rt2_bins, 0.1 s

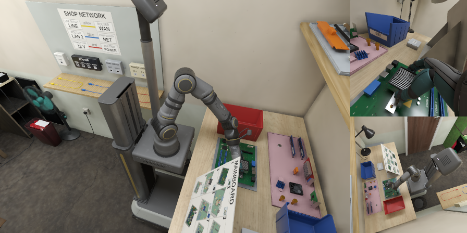R 455 -9 51, 46 0 -89, 1 -100 0, 55, tips 14 4 105, 20 72 105, 6 71 105. Base. Camera 313 -545 839, -25 68 -69, 95 32 -3

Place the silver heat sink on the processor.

0 128 128 128 128 128 128 45 128 127 128 128 130 128 128 131 128 128 128 128
